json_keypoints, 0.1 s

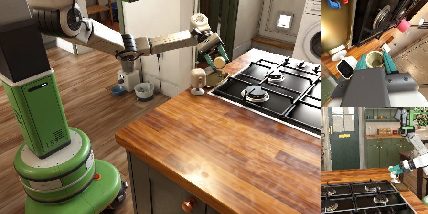R 615 476 105, 80 -42 -42, 60 55 59, 47. Camera 1135 -407 572, -58 60 -55, 73 68 -3
{"arm": {"points": [518.9, 526.7, 155.7, 595.1, 457.7, 85.3, 635.3, 494.6, 124.8]}}

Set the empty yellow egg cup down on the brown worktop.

{"arm": {"points": [561.3, 483.2, 193.6, 631.8, 439.7, 102.2, 669.9, 455.5, 142.1]}}
